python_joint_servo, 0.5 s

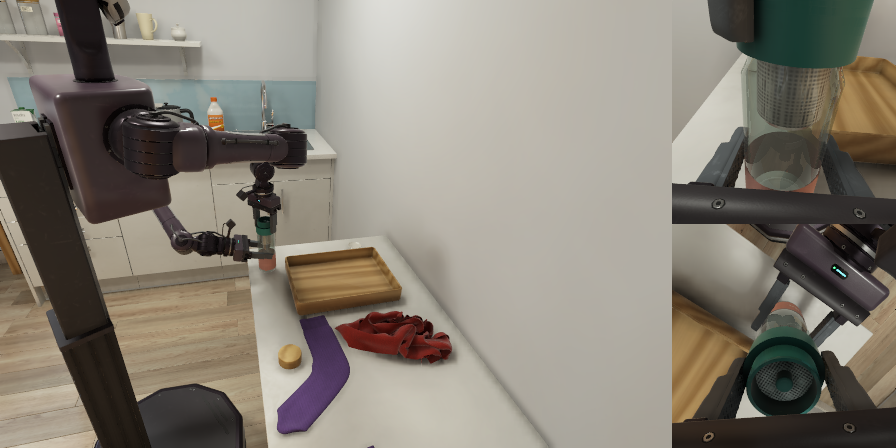R joints 81 6 -102 77 -75 -6 150, 464 25 177, 0 0 -100, -21 98 0, 64. L joints 25 30 -99 79 52 -10 -132, 468 23 76, 86 -45 -24, -46 -89 0, 61. Torso joints 884. Base. Camera -145 -933 794, 62 63 -47, 73 -69 5
right.servo_j([1.420, 0.102, -1.783, 1.351, -1.315, -0.105, 2.616])
right.gripper.move(0.064)
left.servo_j([0.435, 0.522, -1.735, 1.381, 0.915, -0.171, -2.299])
left.gripper.move(0.061)
torso.move(0.884)
base.move(0.000, 0.000, 0.000)

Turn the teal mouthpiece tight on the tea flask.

right.servo_j([1.419, 0.100, -1.781, 1.341, -1.320, -0.093, 2.595])
right.gripper.move(0.075)
left.servo_j([0.434, 0.521, -1.734, 1.380, 0.916, -0.173, -2.299])
left.gripper.move(0.052)
